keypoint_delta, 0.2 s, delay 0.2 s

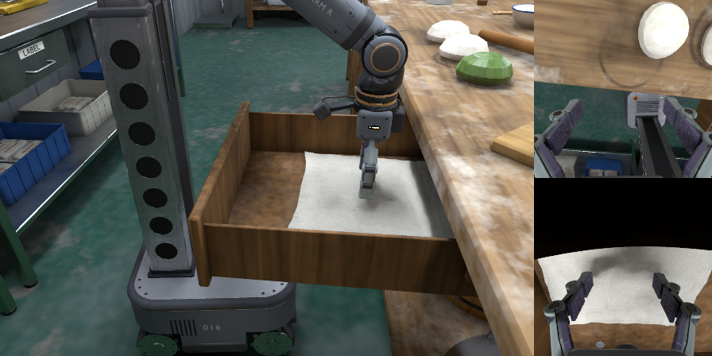R 169 403 619, 0 100 0, -19 0 -98, 84. L 356 137 1128, 0 100 0, 1 0 -100, 106. Camera 1079, -1 54 84, 100 3 0

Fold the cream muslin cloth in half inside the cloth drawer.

R499516500502501499502501499 L500500500499499500499500500
